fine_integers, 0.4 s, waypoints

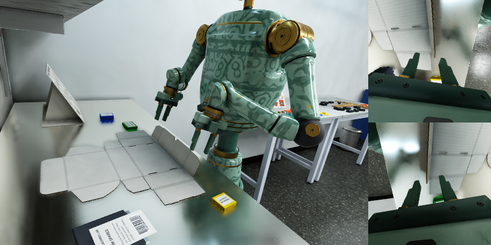R 296 -165 1017, 29 1 -96, 91 30 28, 41. L 297 177 1016, 28 0 -96, -91 31 -27, 44. Base. Camera 721 748 1353, -49 -81 -33, -87 49 10
29610,-16539,101687,17075,23398,2659,4145,29675,17714,101606,-17077,23453,-2465,4389,0,0,0

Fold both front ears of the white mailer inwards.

30236,-17466,98687,17033,22313,3635,2945,29675,17714,98106,-17348,22012,-3481,2988,18,-19,0
